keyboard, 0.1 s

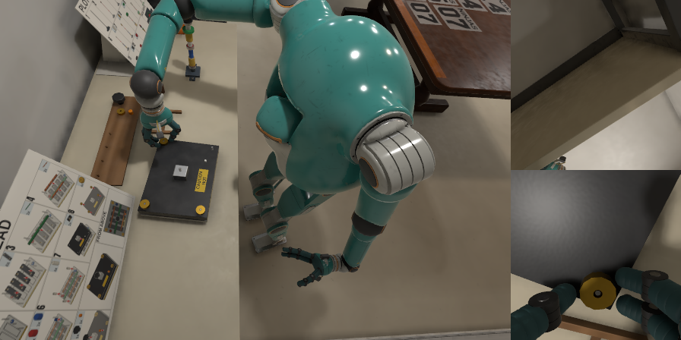R -219 720 505, 0 100 0, -93 0 -37, 29, tips 0 -24 146, 12 23 147, -12 23 147. L 245 934 149, -98 -14 -11, 17 -58 -79, 126, tips 0 75 145, 12 -74 147, -12 -74 147. Base. Camera 1544, 10 86 49, 99 -12 0

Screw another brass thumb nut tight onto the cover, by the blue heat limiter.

R> q10
